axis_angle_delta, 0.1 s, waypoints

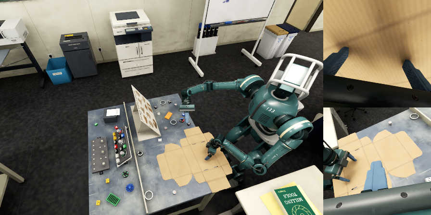R 580 -134 1020, 21 76 -61, 97 -26 1, 0. L 441 26 777, 16 -11 -98, 57 82 0, 110. Base. Camera 985 564 2009, -20 -65 -73, -96 28 1

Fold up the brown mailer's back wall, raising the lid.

right position: 0.0 0.0 0.0
left position: -0.6 0.2 -0.9; rotation: 0.60 0.80 0.04 0.9
base: 0.0 0.1 0.0
